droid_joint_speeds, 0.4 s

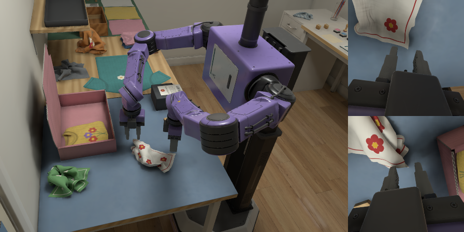R joints 78 23 88 94 -69 -102 28, 468 -23 58, -1 0 -100, 97 -25 -1, 33. L joints 102 31 61 129 -73 -79 97, 322 70 58, 0 2 -100, -38 -92 -1, 32. Torso joints 728. Base. Camera 631 825 896, -28 -71 -64, -95 31 7

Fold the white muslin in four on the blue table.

[-0.15, -0.05, -0.02, -0.14, -0.16, 0.13, -0.08, 0.65, -0.19, -0.13, -0.09, -0.14, -0.22, 0.06, 0.25, 0.66, 0.002, 0.000, 0.000, 0.000]
